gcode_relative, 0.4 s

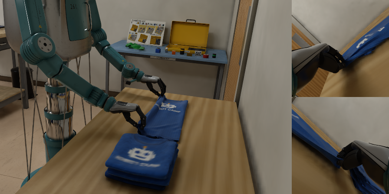R 495 -222 32, 54 0 -84, 84 1 54, 0, tips 13 45 122, 23 54 124, 5 58 125. L 498 206 32, 53 0 -85, -85 0 -53, 0, tips 17 -43 122, 23 -58 125, 4 -57 124. Base. Camera 734 -1232 535, -20 92 -34, 97 24 7

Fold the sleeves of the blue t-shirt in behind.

T1 G91 G1 X-3.7 Y-0.3 Z-4.2
T2 G91 G1 X-5.7 Y0.2 Z-4.5
